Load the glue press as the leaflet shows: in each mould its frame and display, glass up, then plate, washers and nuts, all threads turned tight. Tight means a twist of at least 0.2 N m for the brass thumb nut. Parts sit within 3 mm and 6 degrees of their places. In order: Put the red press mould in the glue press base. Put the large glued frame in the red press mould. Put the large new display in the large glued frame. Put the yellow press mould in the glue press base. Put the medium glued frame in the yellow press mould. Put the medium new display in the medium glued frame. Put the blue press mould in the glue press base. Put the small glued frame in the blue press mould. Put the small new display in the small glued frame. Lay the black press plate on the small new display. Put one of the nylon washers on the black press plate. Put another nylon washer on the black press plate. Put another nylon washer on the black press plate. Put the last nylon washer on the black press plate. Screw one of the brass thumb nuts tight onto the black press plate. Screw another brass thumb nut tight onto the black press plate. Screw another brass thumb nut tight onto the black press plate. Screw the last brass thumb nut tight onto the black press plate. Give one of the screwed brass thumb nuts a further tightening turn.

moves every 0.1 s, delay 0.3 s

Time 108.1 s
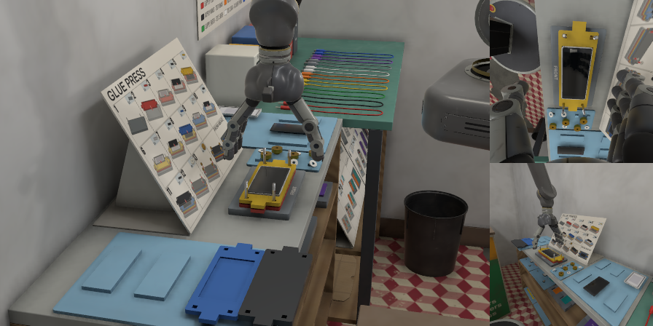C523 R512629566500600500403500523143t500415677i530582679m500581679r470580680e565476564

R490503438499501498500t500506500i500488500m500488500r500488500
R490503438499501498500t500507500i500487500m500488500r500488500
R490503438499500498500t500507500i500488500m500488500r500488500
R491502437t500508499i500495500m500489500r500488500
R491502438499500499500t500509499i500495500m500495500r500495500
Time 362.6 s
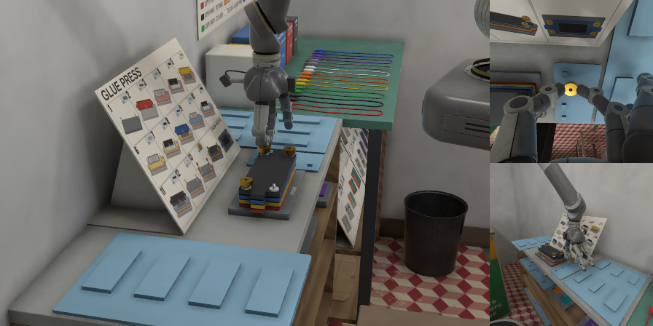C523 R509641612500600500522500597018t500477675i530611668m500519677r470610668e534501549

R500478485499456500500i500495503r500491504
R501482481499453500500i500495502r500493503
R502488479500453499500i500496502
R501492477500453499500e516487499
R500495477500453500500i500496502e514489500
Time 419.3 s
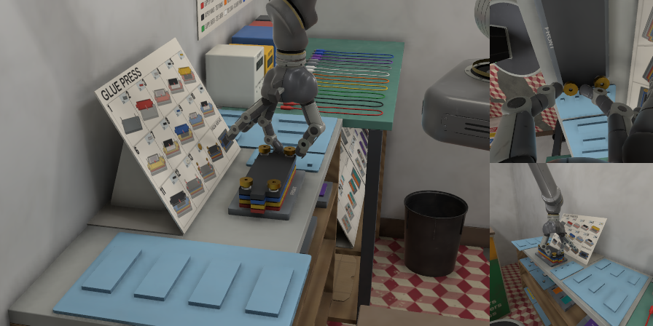C523 R521636588500600501408500540029t500473676i530624657m500525678r470623659e552482548

Rm500502501
Rt500502500m500499501r500502498
R500501500500501500500t500505500m500495500
R500501500500502500500
R500501499500503500500t500501500m500494500
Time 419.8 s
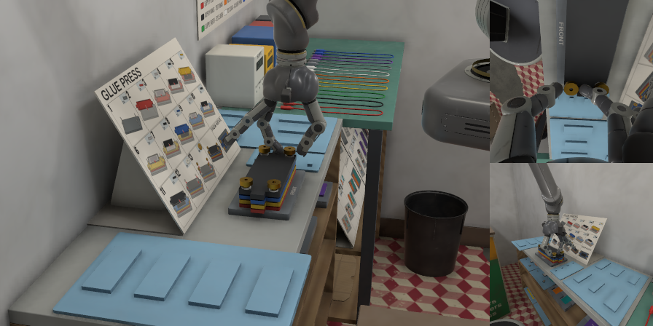C523 R521635588500600500403500522028t500473676i530624657m500525678r470622659e554481550

R500500500500504500500t500505498i500499501m500491497r500502498
R500500500500512500500t500513495i500494505m500480492r500499501
R500500500500524500500t500521491i500493506m500470485r500495504
R500500500500538500500i500492506m500470486r500493506
R500500499500548500500t500520492i500492506r500492506e488508478
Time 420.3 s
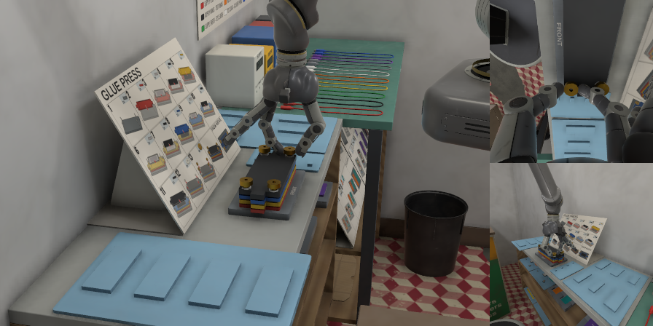C523 R521636588500600501404500527022t500475676i530624657m500521679r470621660e553481549

R500500499500545500500i500492506r500492506
R500500500500536500500i500492505r500493505
R501500501500521500500i500492505m500469486
R504500502500507500500i500492505m500470486r500498501
Ri500492505
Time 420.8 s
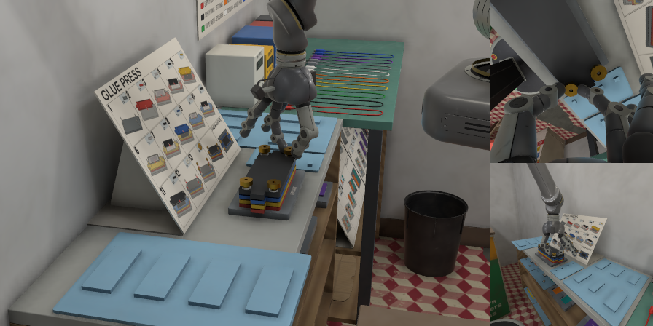C523 R521636588500600500444500583019t500477675i530613666m500520678r470612667e549484541

R504500502500500499500i500492504r500499501
Ri500493504r500496502
Ri500494503r500496502
Rt500516494m500474489r500499500
Rt500507498i500500499m500489496r500503499
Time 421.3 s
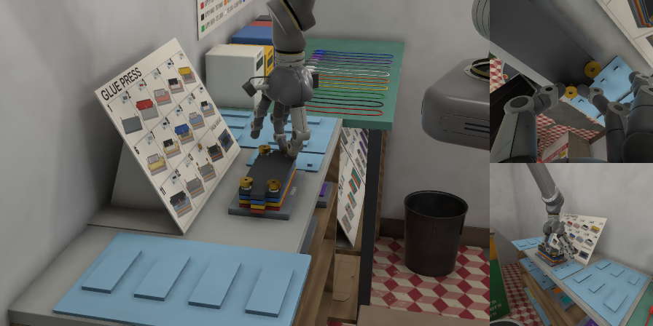C523 R520636588500600500461500592017t500478675i530601673m500519677r470608670e548485539

R504499502t500499500i500503498m500501500
R504499502500493500500t500498500m500502500
R504501502500485500500t500497500m500502500
R502501501500481500500m500502500
R500500500500481500500
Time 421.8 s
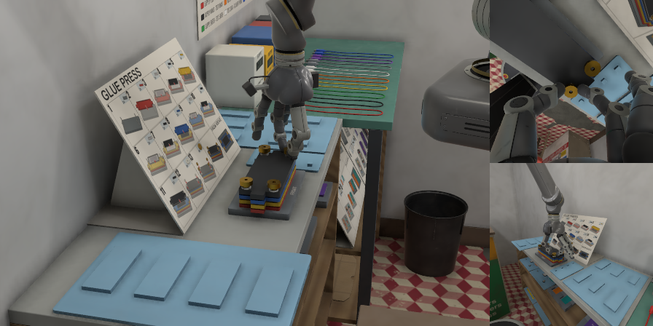C523 R520636588500600500460500592021t500477675i530597675m500521678r470607671e548485538

R500500500500487500500t500499499
Rt500500499
R500500500500499500500
Rt500500501i500512494m500501500r500508494
Ri500526483m500497500r500518486
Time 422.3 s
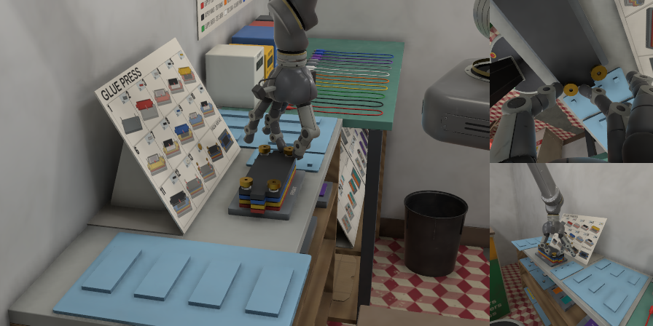C523 R521636588500600500436500577026t500474675i530598674m500523678r470607671e550483543

R500499500500501500500t500503501m500495500
R500499500500502500500t500504500i500514489
R500500500500502500500t500501500m500499500
R500500500500503500500t500506498i500499500m500490496r500499500
R500500500500510500500t500513495i500494505m500478491r500496503
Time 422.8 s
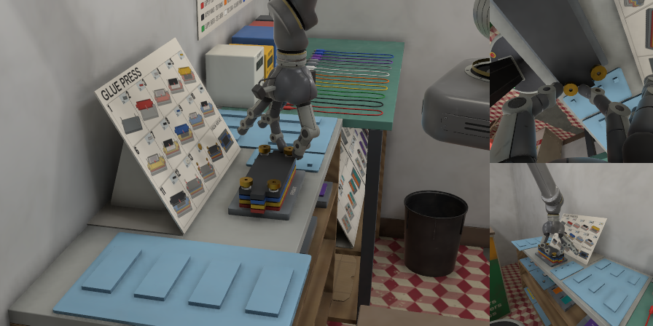C523 R521636588500600500437499577023t500474676i530622660m500521678r470623659e550483543

R500500500500519500500t500521492i500492506m500468485r500493506
R500500500500524500500t500520492i500492506r500492506e494506486
R500499499500524500500t500521492i500492506r500492506
R499499499500515500500i500492505r500492506
R498500499500506500500i500492505r500492505
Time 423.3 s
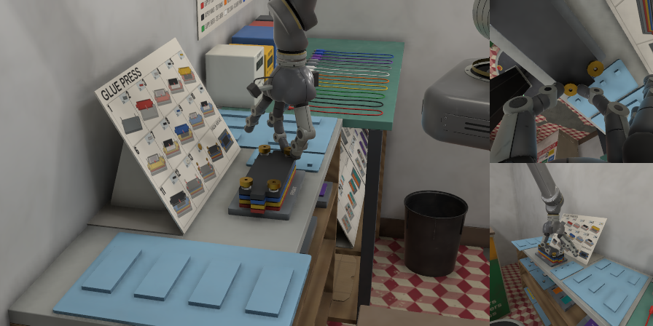C523 R521636588500600500455500589019t500476675i530617663m500519678r470619662e549484541

Rt500519492i500492505r500492505
Ri500492505r500492505
Ri500492504r500492505
R500499500500507500500i500492504r500492504
R500499500500517500500i500493504r500495502
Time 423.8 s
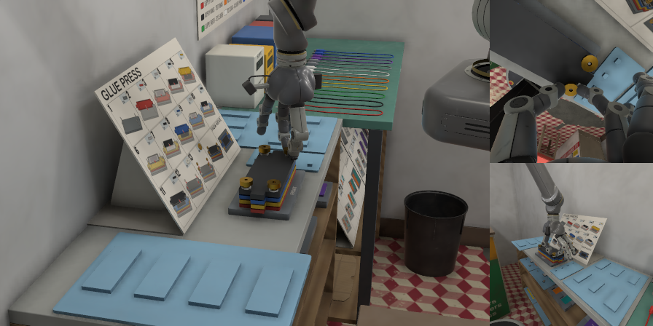C523 R521636588500600501473499596018t500477675i530606670m500518677r470606670e547486537

R499500500500521500500r500497501
R500500500500522500500r500496501
R501500500500515500500
hold
R500500500
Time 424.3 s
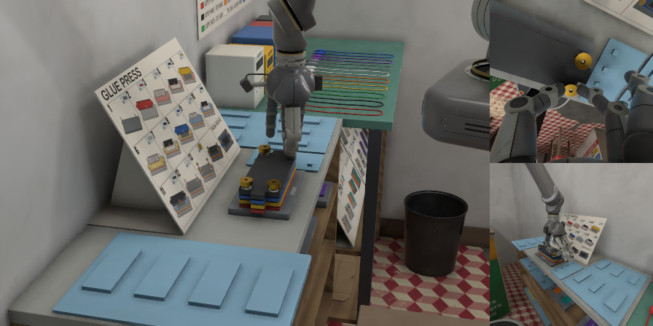C523 R521636588500600501498499600018t500477675i530596676m500519677r470597675e546487534

hold
Rt500517493m500474488
R500499500t500507498m500489496
Rt500499500m500501500
R500497500t500498500m500501500
R500496500t500497500m500502500
R501493500t500496500m500503500
R501490500t500490500i500512493m500512500r500512494
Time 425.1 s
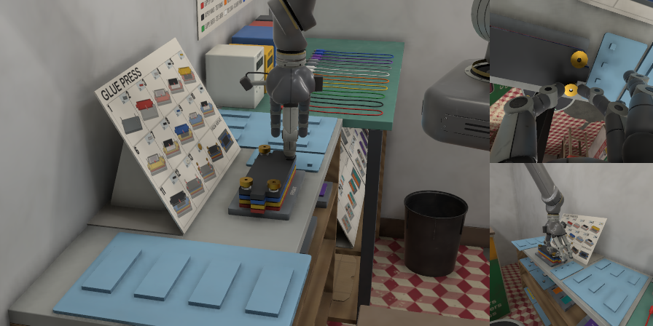C523 R521636588500600501506499600020t500476676i530595677m500520678r470594676e545488532

R500485498t500490500i500517491m500513500r500517491
R499480494i500523486m500509500r500521488
R497474483i500516489m500504500r500515491
R494470471i500510492r500512492
R493471464i500505496r500508493e528486472
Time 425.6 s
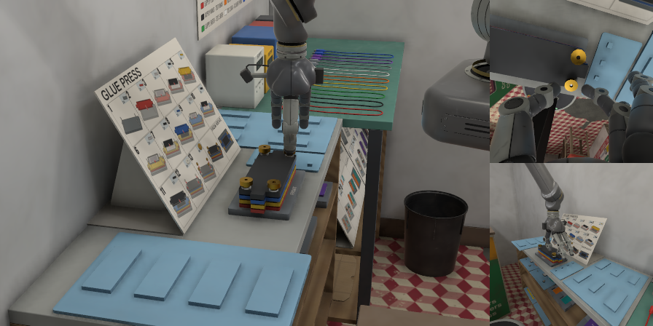C523 R521631588500600501506499600040t500467676i530605672m500531678r470604671e548485531

R494475463499500500500i500505496r500505495e527488475
R495481471i500505496e522491483
R496486482i500503497r500502498e515495490
R497492491500500499500e507498496
hold
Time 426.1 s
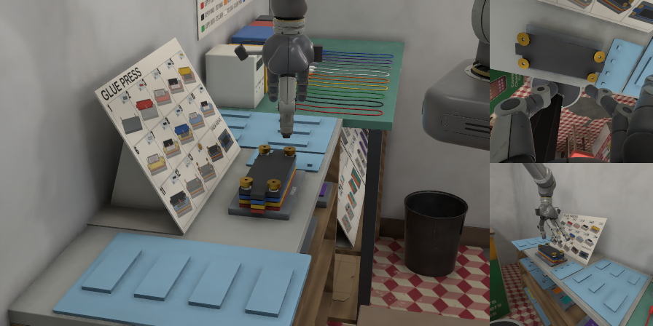C523 R518615572499600501507499600047t500464676i530621660m500534678r470622659e563476518

Rr500501500
hold
hold
hold
hold
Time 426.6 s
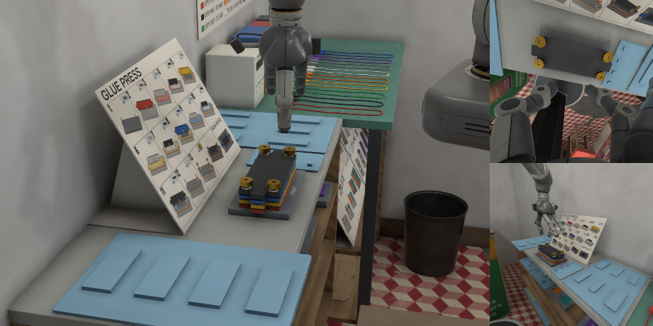C523 R517611567500600500507500600047t500464676i530624657m500534678r470625657e568475515

hold
hold
hold
hold
hold
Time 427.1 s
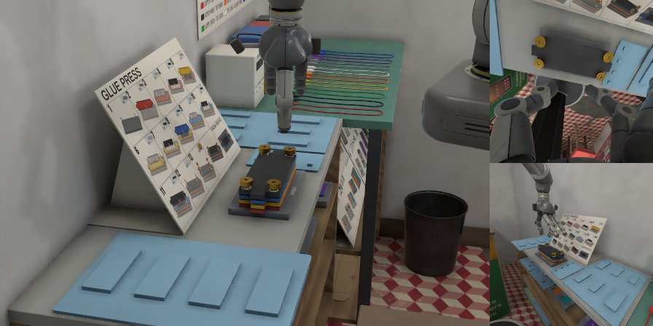C523 R517611567500600500507500600047t500464676i530624657m500534678r470625657e568475515

hold
hold
hold
hold
hold
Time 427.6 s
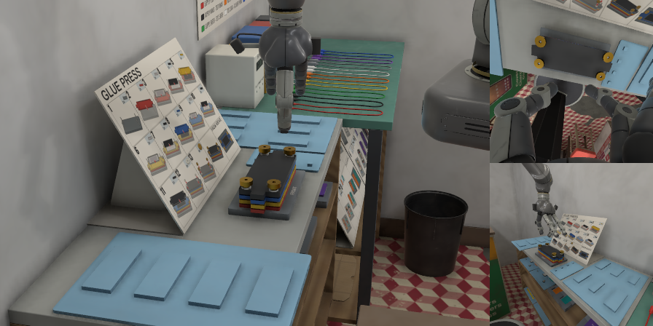C523 R517611567500600500507500600047t500464676i530624657m500534678r470625657e568475515

done
